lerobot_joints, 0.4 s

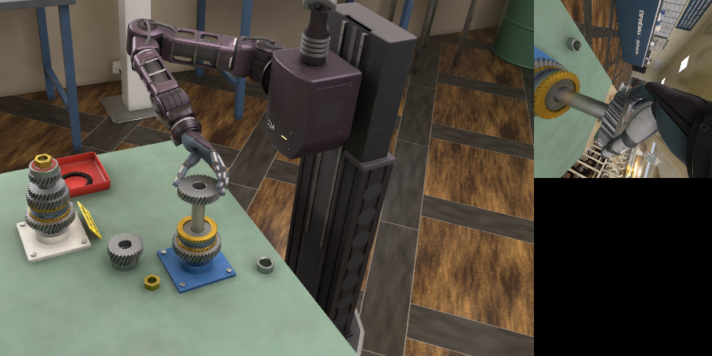R joints 99 33 -102 123 106 -15 -85, 390 121 228, 53 67 -51, -79 62 0, 81, tips 12 -9 103, 20 89 104, 6 87 107, -10 83 102, -23 82 89. Torso joints 589. Base. Camera 847 1045 992, -46 -68 -58, -86 50 10
{"j1.pos": 98.7, "j2.pos": 33.1, "j3.pos": -101.8, "j4.pos": 123.1, "j5.pos": 105.8, "j6.pos": -15.0, "j7.pos": -85.2, "grip.pos": 100, "thumb_x.pos": 11.6, "thumb_y.pos": -9.2, "thumb_z.pos": 103.2, "index_x.pos": 19.5, "index_y.pos": 89.4, "index_z.pos": 104.0, "middle_x.pos": 5.6, "middle_y.pos": 87.0, "middle_z.pos": 106.8, "ring_x.pos": -10.2, "ring_y.pos": 83.0, "ring_z.pos": 102.0, "little_x.pos": -23.1, "little_y.pos": 82.1, "little_z.pos": 88.8, "t1.pos": 588.8, "forward.pos": 0.0, "left.pos": 0.0, "turn_left.pos": 0.0}

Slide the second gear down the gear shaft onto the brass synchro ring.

{"j1.pos": 98.9, "j2.pos": 33.1, "j3.pos": -101.4, "j4.pos": 123.1, "j5.pos": 105.9, "j6.pos": -14.9, "j7.pos": -85.1, "grip.pos": 86, "thumb_x.pos": 7.3, "thumb_y.pos": 22.0, "thumb_z.pos": 104.4, "index_x.pos": 17.1, "index_y.pos": 66.6, "index_z.pos": 108.0, "middle_x.pos": 4.6, "middle_y.pos": 64.0, "middle_z.pos": 105.2, "ring_x.pos": -10.2, "ring_y.pos": 82.8, "ring_z.pos": 102.0, "little_x.pos": -23.2, "little_y.pos": 83.2, "little_z.pos": 88.7, "t1.pos": 589.2, "forward.pos": 0.2, "left.pos": -0.1, "turn_left.pos": 0.0}
